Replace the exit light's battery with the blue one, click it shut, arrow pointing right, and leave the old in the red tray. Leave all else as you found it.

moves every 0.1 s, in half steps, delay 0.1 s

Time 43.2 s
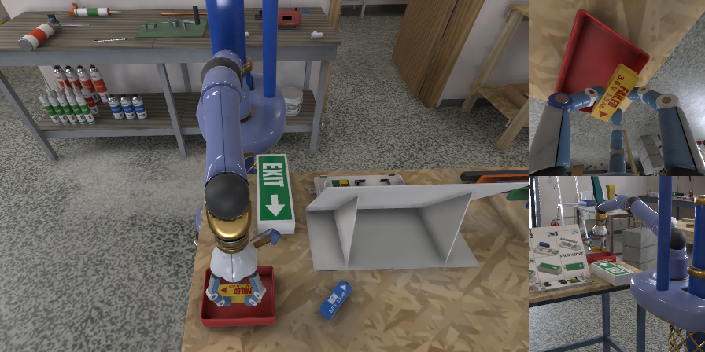C545 R481648311501597477503477403035t500471646i521513646m479512645e471578405

R497522503497496503500
R497530503499496503500
R497534503
R496536502500498500500
R498534501
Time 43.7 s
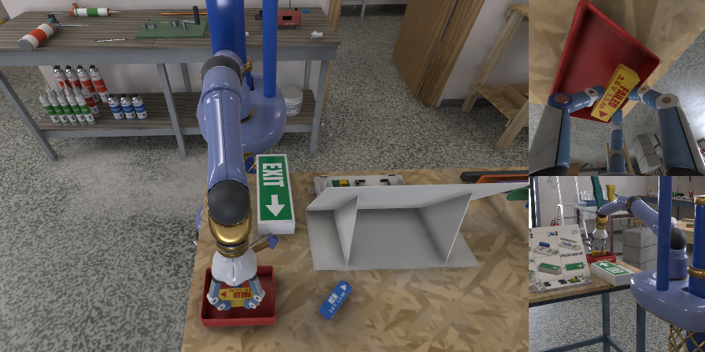C545 R480654311500597476506476403035t500471646i521513646m479512645e471578405

R500532500
R500522500
R501516502
R501510502
R500506500
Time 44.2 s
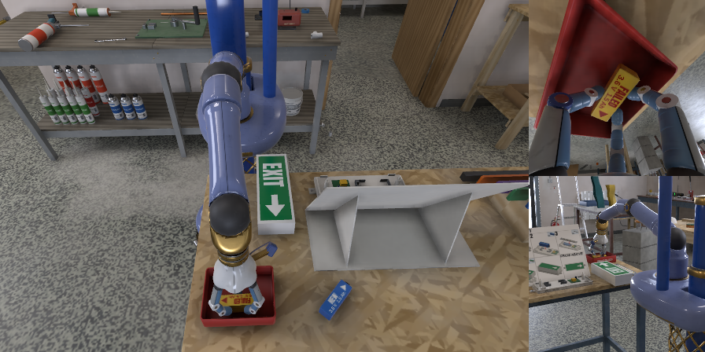C545 R480662311500597476507476403035t500471646i521513646m479512645e471581404

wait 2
Rt500507498i499496499m499497500
R500500500t500502500i500498500m500499500
Rt500499500i501500500m499500500
Rt500499500i501500500m498500500
Rt500498500i502501500m497501500
Rt500498500i503501500m497501500
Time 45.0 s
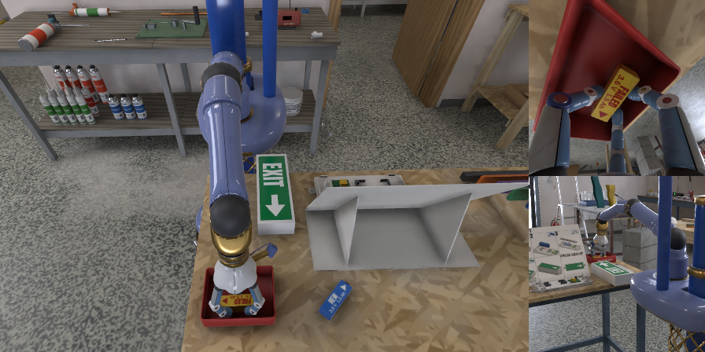C545 R480663311500597476507476403038t500469647i521514646m479513645e471581404

Rt500494499i508504500m492503500
Rt500493500i509504501m491504501
Rt500495500
Rt500499500i504502500
R500498500i502501500m498501500
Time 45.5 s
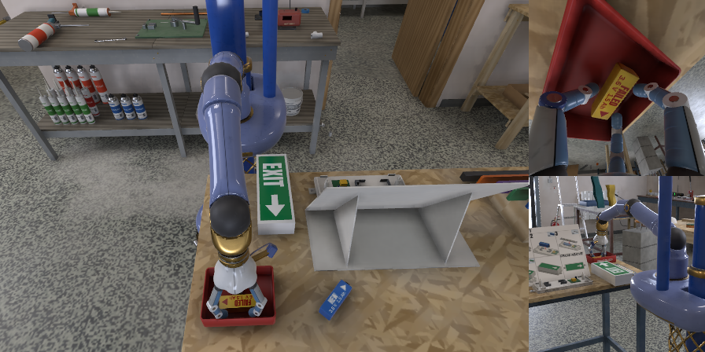C545 R480663311500597476507476403056t500462646i530518647m470518646e471581404

R500488500
R500476500i501500500
R500462500
R499452503
R493446510501502502500
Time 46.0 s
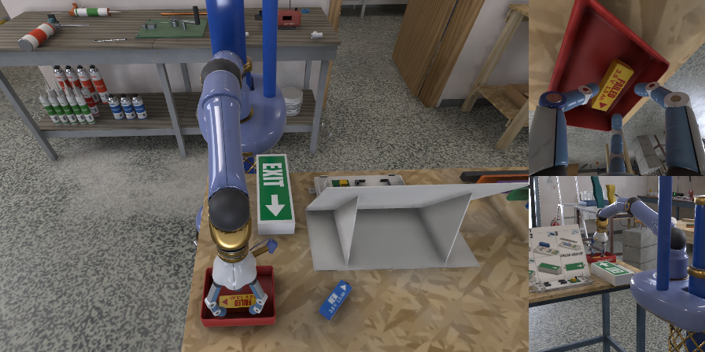C545 R480657311500597476507476403058t500463646i532519647m468518646e471579405

R486448522504506500500
R475454538506514499500
R464462556509520500500
R454466572511522499500e476432539
R446470579513524499500
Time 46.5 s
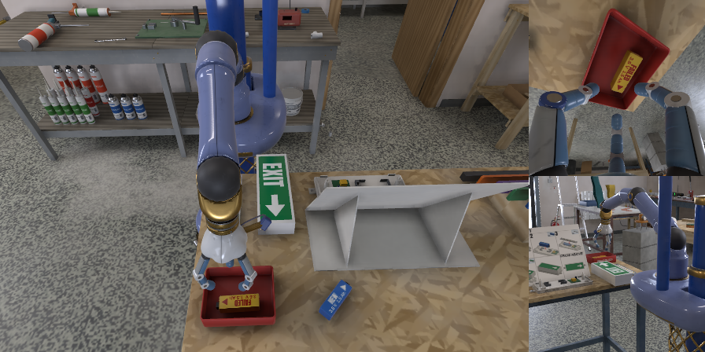C545 R474645321498598480496480402058t500463646i532519647m468518646e469566411

R445474582514526498500
R446474584514528498500
R445474582514528498500
R443474583514528496500
R448476579514526496500
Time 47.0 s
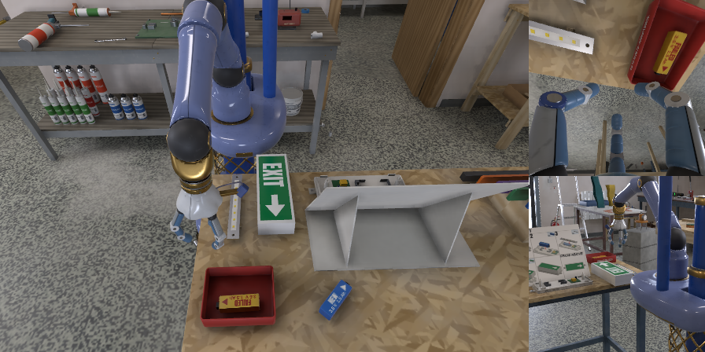C545 R460638344497600491472491404058t500463646i532519647m468518646e463550424

R452476573512522497500
R464482556510518498500
R474488538508514499500
R487494519
R494498507
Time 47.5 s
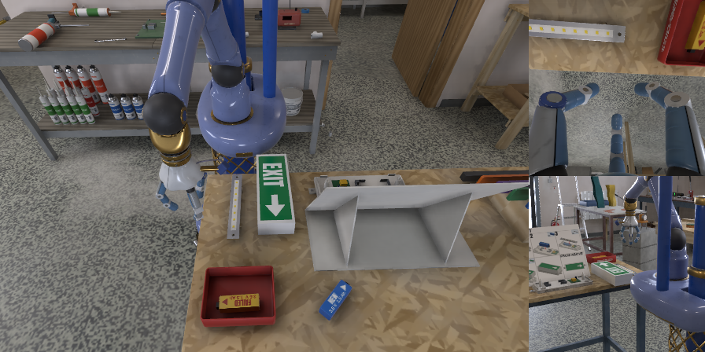C545 R450633359499600499456499410058t500463646i532519647m468518646e459541434

R498500501502500499500
hold
hold
B499497504
B498491512
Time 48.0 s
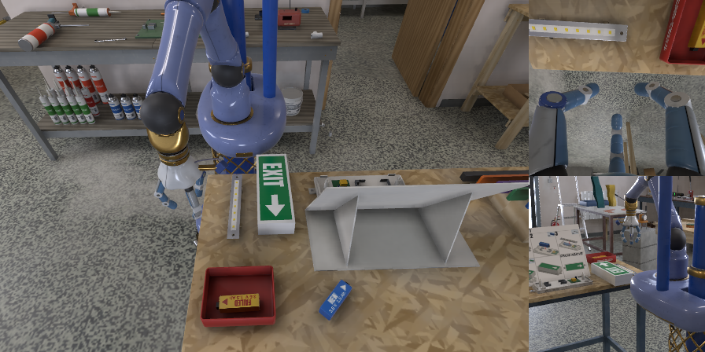C545 R450633359499600500456500410058t500463646i532519647m468518646e459541434

B497485522
B496479530
B494474538
B493468546
B493463553
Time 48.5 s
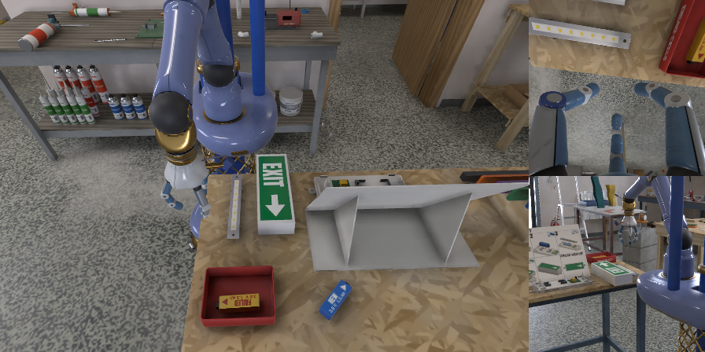C545 R454633360499600500466500406058t500463646i532519647m468518646e456541435

B493459560
B492455565
B491451570
B491448574
B491447576
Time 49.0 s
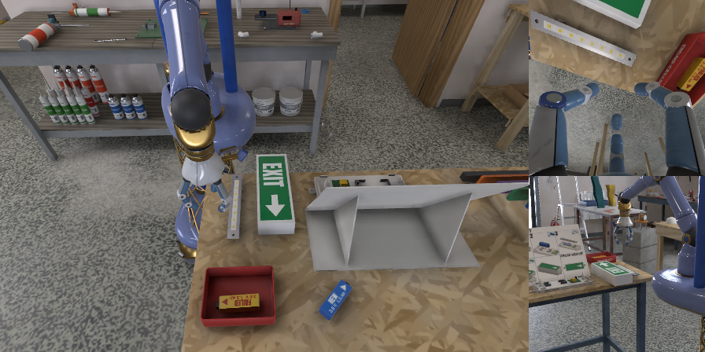C545 R463633363499600500489500401058t500463646i532519647m468518646e447541436

B491446578
B491445578
B491445578
B491447576
B491449574
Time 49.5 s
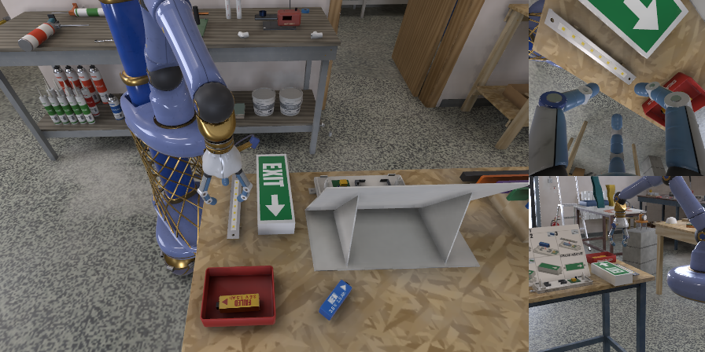C545 R472633368499600500518500402058t500463646i532519647m468518646e436541434

B491451570
B492454565
B492459559
B493463553
B494468546
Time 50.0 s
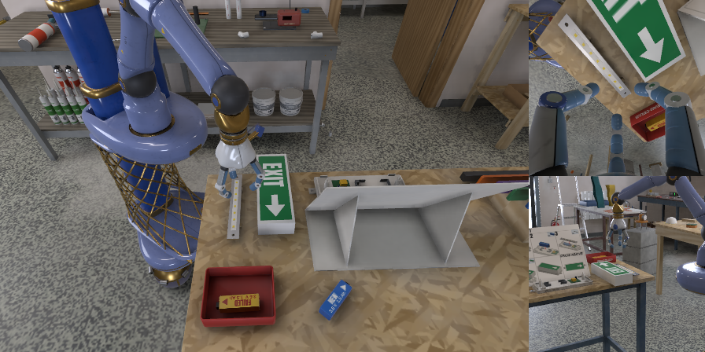C545 R479633375500600500541500409058t500463646i532519647m468518646e428541431

B495473539
B495479530
B496485521
B498492512
B500496505
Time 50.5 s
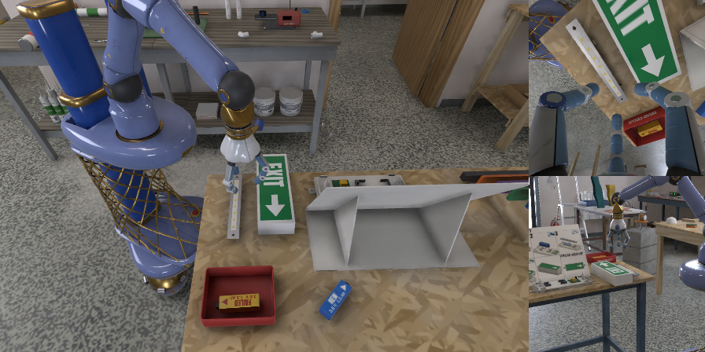C545 R481633379500600499552500414058t500463646i532519647m468518646e423541428

B503494502
B506487503
B510479505
B514471506
B517464508
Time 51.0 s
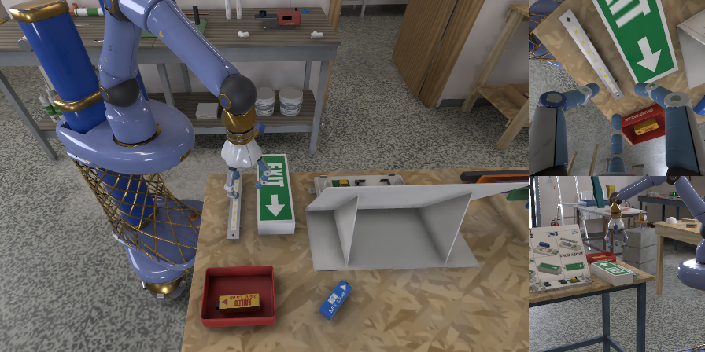C545 R482633373500600499553500415058t500463646i532519647m468518646e423541422

B520457510
B523451511
B525446513
B527442514
B528438514
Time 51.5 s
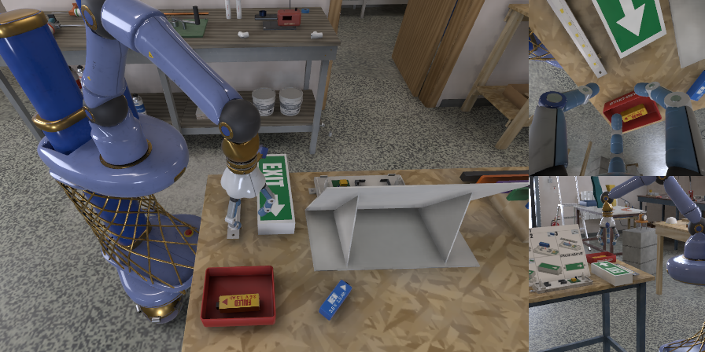C545 R484633350500600499556500417058t500463646i532519647m468518646e424541398

B529436515
B530435515
B531435515
B530437515
B529439515
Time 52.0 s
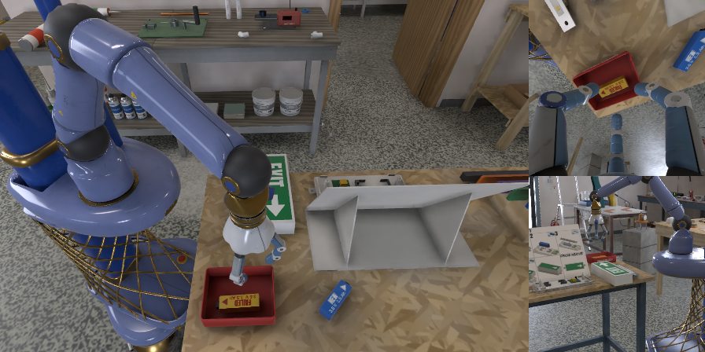C545 R489633318500600499561500421058t500463646i532519647m468518646e426541364

B527442514
B525445513
B523451511
B520457510
B517463508
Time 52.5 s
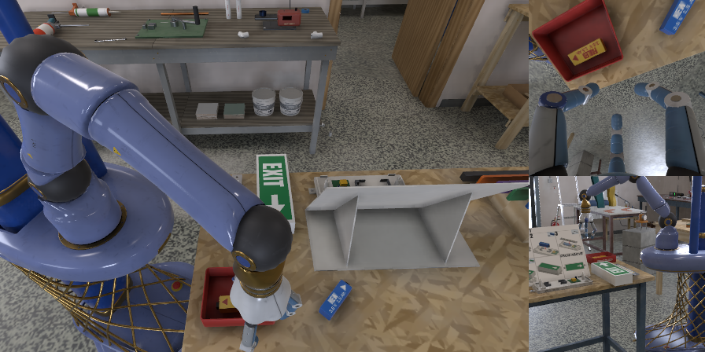C545 R494633292500600500565500424058t500463646i532519647m468518646e429541333

B513470507
B510478505
B506486503
hold
hold
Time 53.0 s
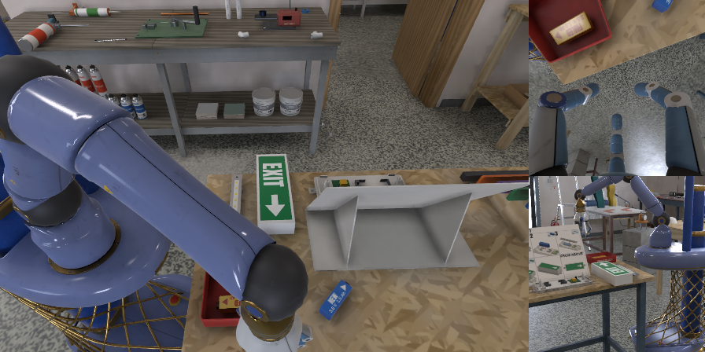C545 R497633281500600500566500425058t500463646i532519647m468518646e431541319

hold
hold
hold
hold
R513504509
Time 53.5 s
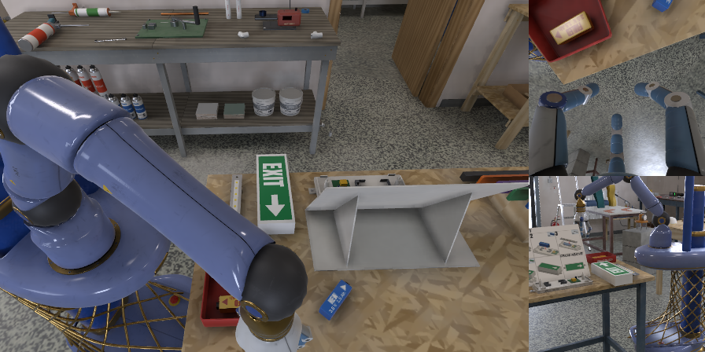C545 R497633281500600499566500425058t500463646i532519647m468518646e431541319

R530510522500498500500
R550516537500496500500
R561522547500496500500
R571526554500496500500
R577526559499496498500
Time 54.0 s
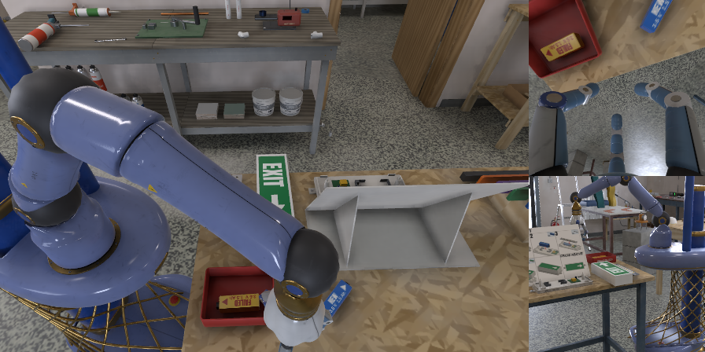C545 R508637290499600500568500426058t500463646i532519647m468518646e438545320

R583528561499494498500
R580528560
R579530558502496499500
R573530555501494497500
R560532545
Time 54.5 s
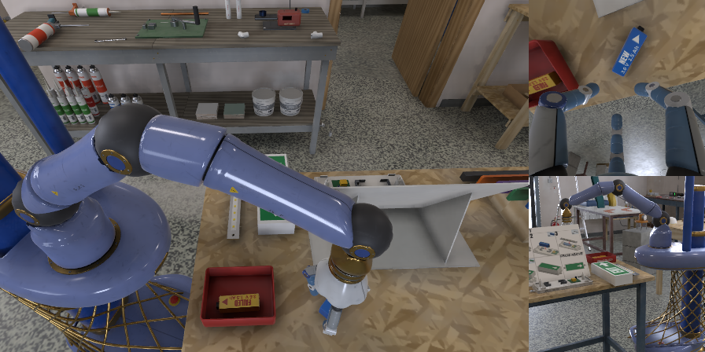C545 R530645306499600500571501429058t500463646i532519647m468518646e453559324

R544534535499496498500
R527530521
R513524509
R504512500
hold
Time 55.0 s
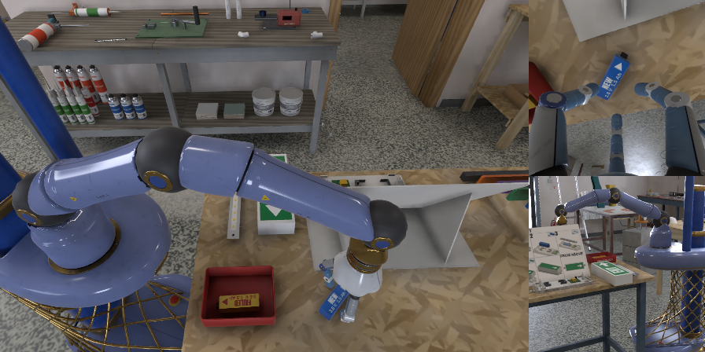C545 R538652312499600500572500431058t500463646i532519647m468518646e461571327

R500500500
hold
hold
hold
R498504505
R498510510500498500500
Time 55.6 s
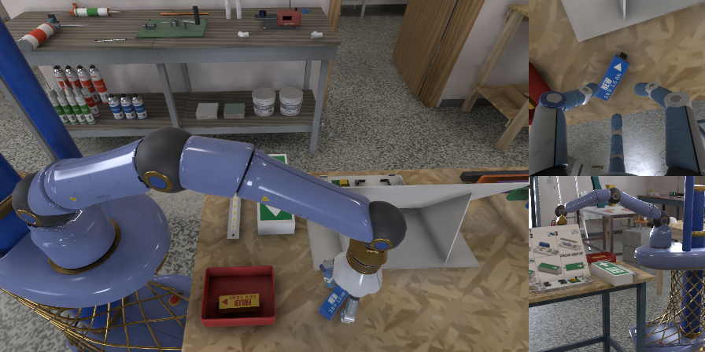C545 R538652312500600500572500431058t500463646i532519647m468518646e461571327

R497520512
R499526512500498500500
R499528507
R499526503
R498524501
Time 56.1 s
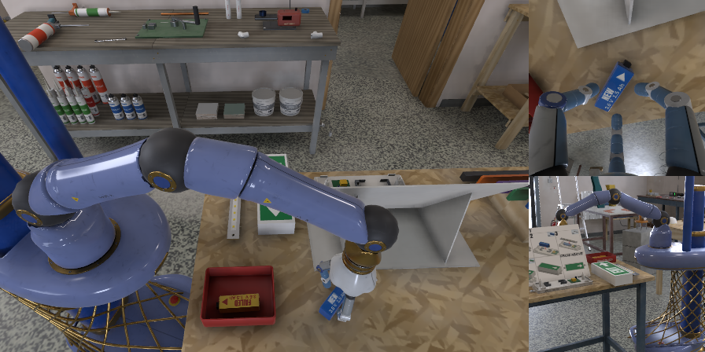C545 R538659315500600500573500432058t500463646i532519647m468518646e462572328

R498520501
R500518500
R500516500
R500512500
R500508500
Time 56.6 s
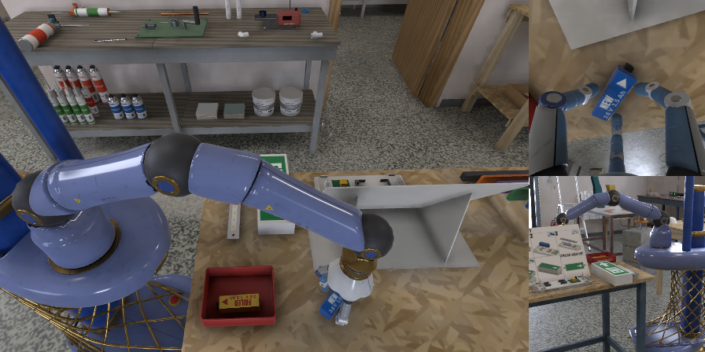C545 R538664315500600500573500432058t500463646i532519647m468518646e463574328

R500504500
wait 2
Rt500502500i498499500m502499500
Rt500508500i493496500m507496500
Rt500511500i490494500m510494500
Rt500501500i498499500m502499500
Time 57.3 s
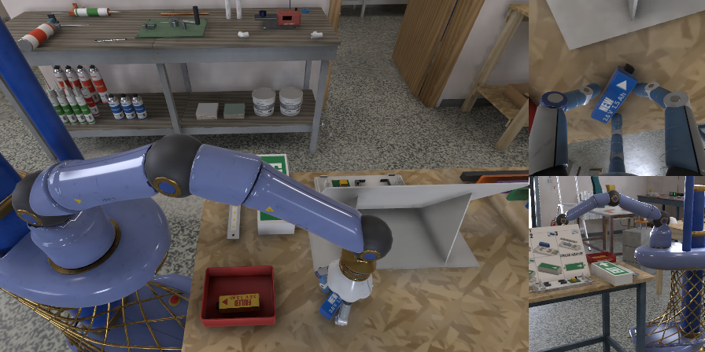C545 R538665315500600500573500432053t500466646i530517647m470517646e463574328

Rt500504499i494496498m506497498
Rt500507497i491495496m509495496
Rt500509498i490494497m510494497
Ri493495498m506495498
Rt500508498i496495499
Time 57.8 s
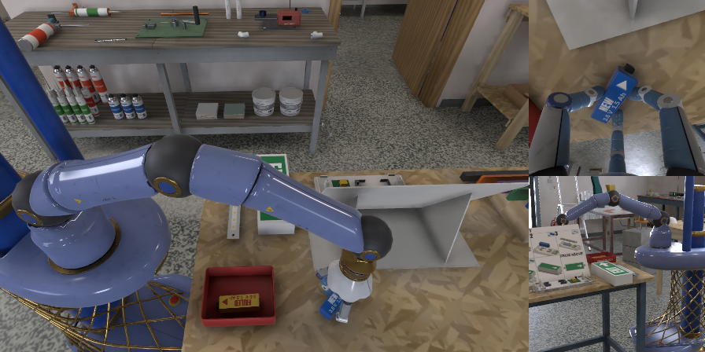C545 R538665315500600500573500432035t500471646i520513645m480514645e463574328

Rm503495499
Ri497495498
hold
Ri498494498m502494498
R500498500
R500488500
R498476501
R496460500502498499500
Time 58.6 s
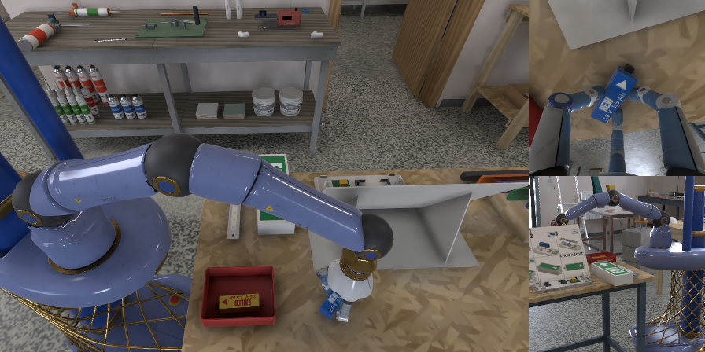C545 R538663315500600500573500432035t500471646i520513645m480513645e463574328

R493448499500496500500
R479444498500490500500
R464450499500482500500i499494499m501494499
R446456498501474502500
R435462497501468502500
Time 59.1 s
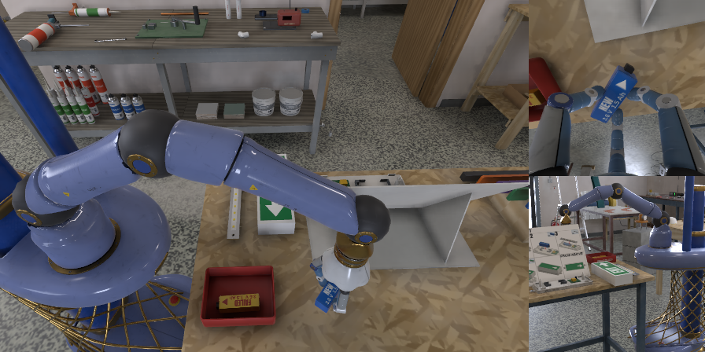C545 R532651315501600500580499440035t500471646i520512645m480513645e457564328

R426466496501464502500
R424468497501462502500
R424468502501460502500
R428468506501460502500
R435472521501462502500
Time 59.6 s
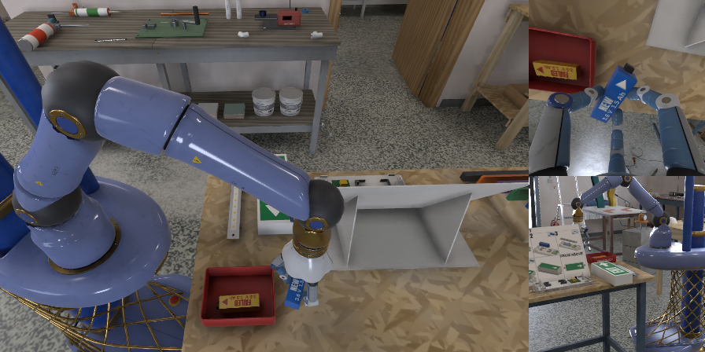C545 R513642315501600500596499471035t500471647i520512645m480512645e442547327

R441474535501462502500
R449478552501462502500i500494499m500494499
R456480562501462502500
R461480568501462502500
R463480569501462502500
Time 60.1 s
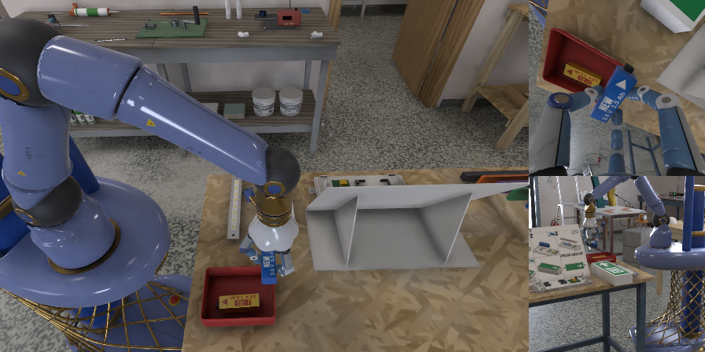C545 R499636327501600499600499506035t500471647i521512645m480512645e428536331

R470484573501462502500
R479488575503462501500
R489492577503460501500
R499496580501460502500
R504498582501462502500
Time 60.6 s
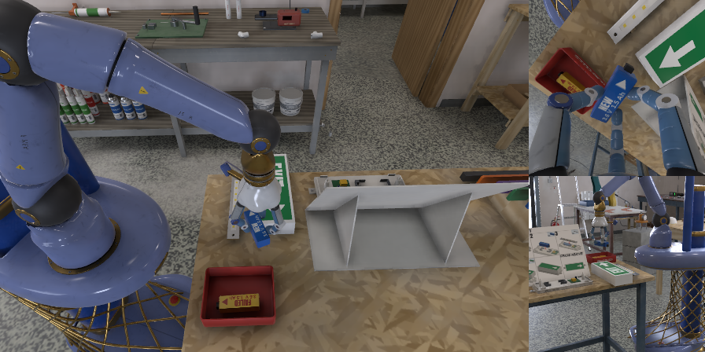C545 R493633347500600500591500541035t500471647i521512645m480512645e422532337

R507500583501462502500
R506500581502462499500
R507498583502462499500
R507498583500462500500
R509500582500462500500
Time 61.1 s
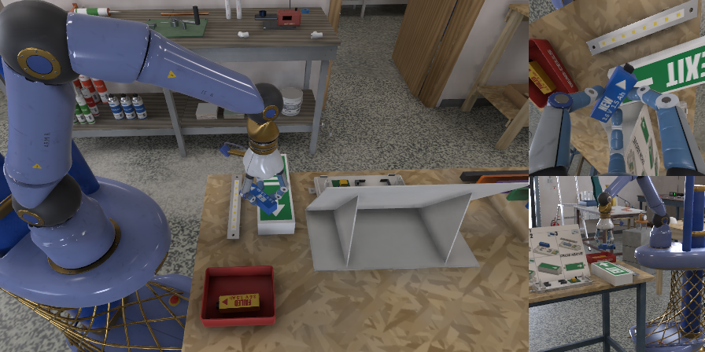C545 R495633369500600500571500570035t500471647i521512645m480512645e427535342

R507500583502462499500
R506500581502462499500
R506498576502464499500
R507500569502468499500
R504500553500474500500
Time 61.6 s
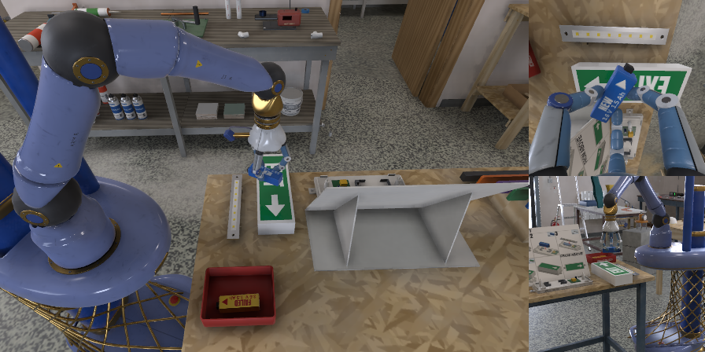C545 R497633391500600500543500590035t500471647i521512645m480512645e434539348

R502498539500482500500
R500498520
R501498506502498499500
hold
hold
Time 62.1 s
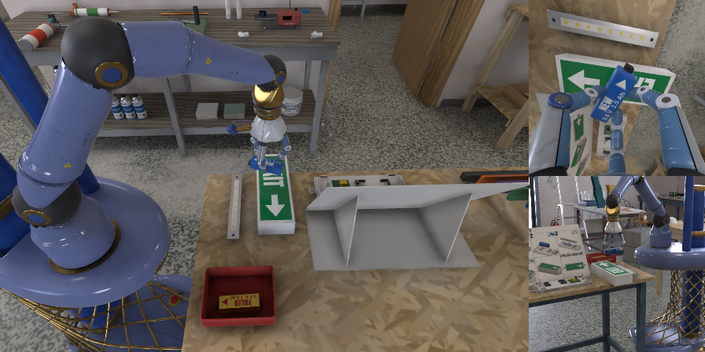C545 R497633398500600500533500594035t500471647i521512645m480512645e438542351

R499500498
hold
hold
B499503499
B497506498
B496510498
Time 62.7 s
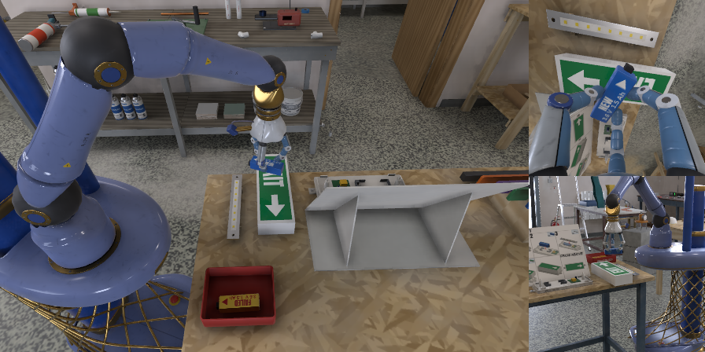C545 R497633398500600500533500594035t500471647i521512645m480512645e438542351

B494513497
B493516496
B492520495
B490523494
B489526493
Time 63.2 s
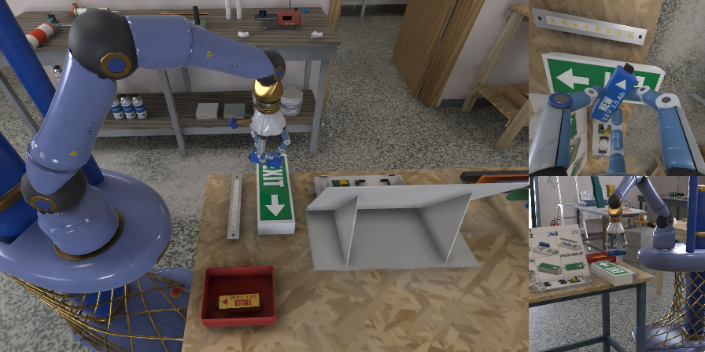C545 R497633405500600500534500594035t500471647i521512645m480512645e437542359

B488528493
B487531492
B486533491
B485535491
B484537491
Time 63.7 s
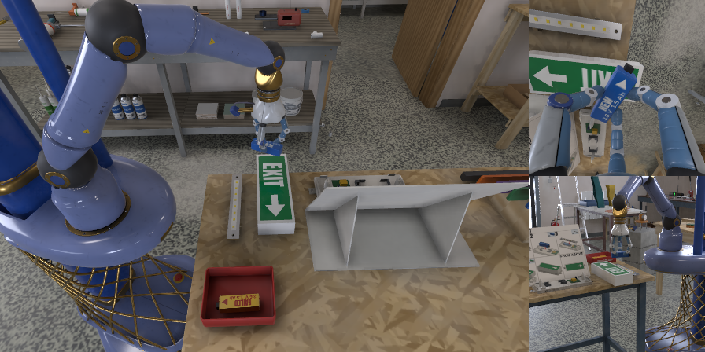C545 R498633419500600500537500593035t500471647i521512645m480512645e436542374

B483539490
B483540490
B482541490
B482542489
B482543489
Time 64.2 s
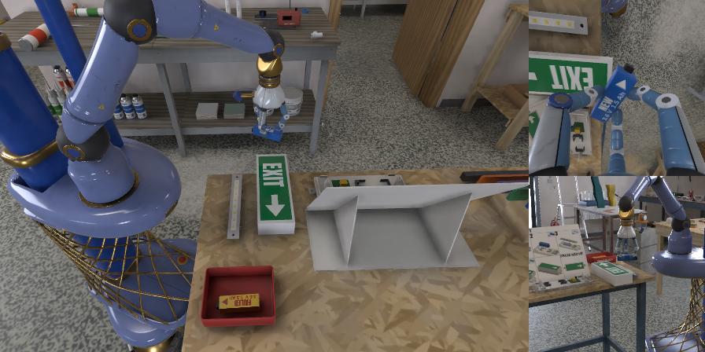C545 R498633438500600500541500591035t500471647i521512645m480512645e435542394

B482543489
B482543489
B482542489
B482542490
B483541490
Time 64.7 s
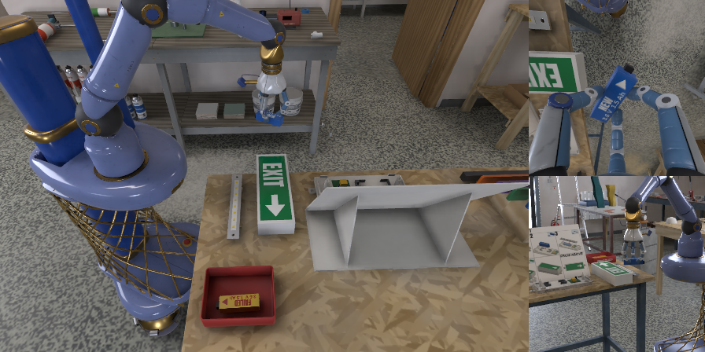C545 R500633457500600500544500590035t500471647i521512645m480512645e435542416

B483540490
B484538490
B484536491
B485535491
B486533492
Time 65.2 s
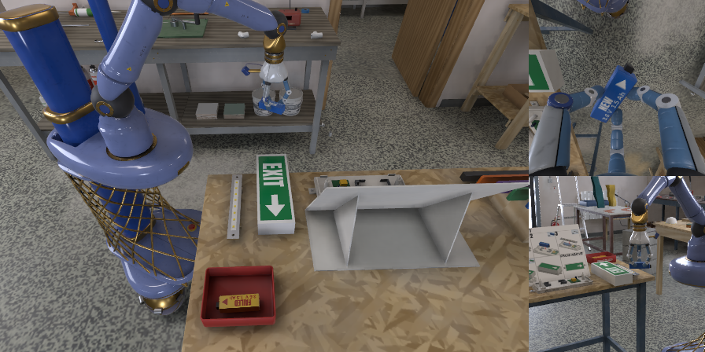C545 R502633475500600500548500588035t500471647i521512645m480512645e436542437

B487530492
B488527493
B490525494
B491522495
B492519495
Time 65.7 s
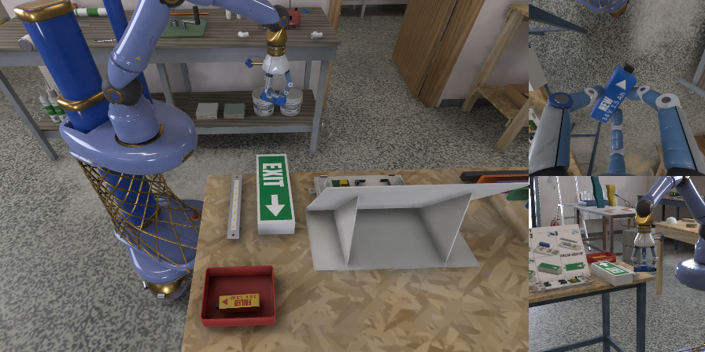C545 R504633488500600500550500587035t500471647i521512645m480512645e437542452

B493515496
B495512497
B496509498
B498505498
B499502498
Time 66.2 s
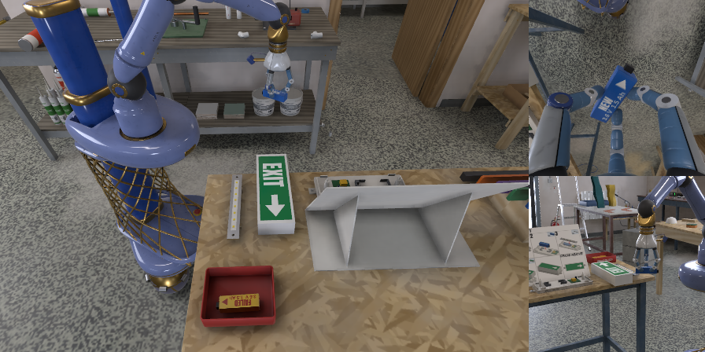C545 R505633494500600500551500586035t500471647i521512645m480512645e438542460

B501504494
B502510486
B504518476
B506524466
B508530457
